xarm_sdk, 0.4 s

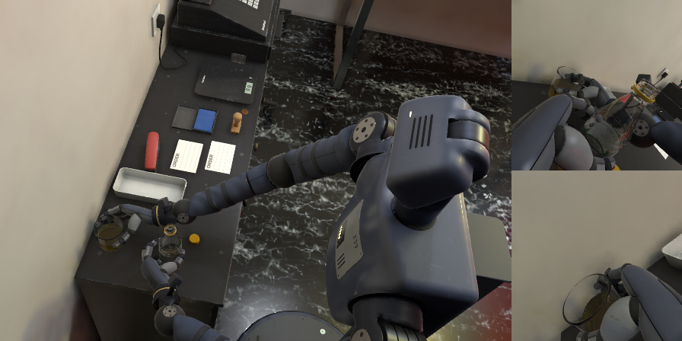R 684 -139 59, 57 74 -35, 79 -61 0, 68, tips 15 6 124, 21 88 126, 4 89 125, -13 89 121, -28 88 109. L 501 -110 102, -24 -91 -35, -97 26 0, 52, tips 16 -12 124, 24 -78 125, 7 -80 125, -10 -40 60, -21 -40 55. Camera 348 472 1281, -3 -60 -80, -98 -14 14
right.set_servo_cartesian([683.9, -139.0, 58.9, -179.7, -69.8, 52.0])
right.set_gripper_position(603)
right.move_thumb(15.4, 5.5, 124.4)
right.move_index(21.2, 88.3, 125.6)
right.move_middle(4.1, 88.9, 125.1)
right.move_ring(-12.5, 88.7, 121.5)
right.move_little(-27.5, 88.4, 109.5)
left.set_servo_cartesian([501.3, -109.5, 101.7, -179.5, -69.7, -105.3])
left.set_gripper_position(463)
left.move_thumb(15.7, -11.7, 124.4)
left.move_index(23.7, -78.3, 124.9)
left.move_middle(6.9, -79.8, 124.8)
left.move_ring(-9.7, -40.0, 60.1)
left.move_little(-21.0, -39.6, 54.7)

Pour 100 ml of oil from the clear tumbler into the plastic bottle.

right.set_servo_cartesian([683.5, -139.5, 63.7, -179.5, -69.8, 51.8])
right.set_gripper_position(471)
right.move_thumb(16.4, 32.0, 121.9)
right.move_index(20.2, 75.3, 125.6)
right.move_middle(4.1, 82.4, 124.4)
right.move_ring(-12.4, 85.5, 121.5)
right.move_little(-27.7, 89.3, 109.5)
left.set_servo_cartesian([501.2, -109.5, 100.3, -179.9, -69.6, -104.9])
left.set_gripper_position(327)
left.move_thumb(16.2, -31.8, 121.5)
left.move_index(22.5, -67.0, 123.2)
left.move_middle(6.4, -69.6, 122.8)
left.move_ring(-9.7, -41.1, 57.3)
left.move_little(-21.3, -40.8, 51.7)
